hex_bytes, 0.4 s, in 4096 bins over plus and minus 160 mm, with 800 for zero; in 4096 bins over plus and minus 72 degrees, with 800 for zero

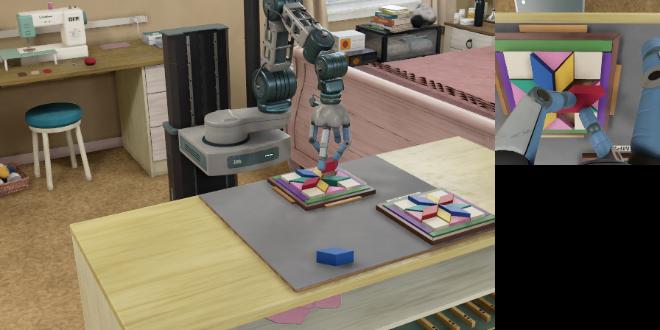R 219 724 1810, 1 100 0, 95 -1 -32, 14, tips 0 -16 158, 111 0 148, 0 17 158, -111 0 148. Base. Camera 825, -1 38 92, 100 3 0

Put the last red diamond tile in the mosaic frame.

8067FA8178057FD7FAFFF800800800800800800800800800800800800800800800
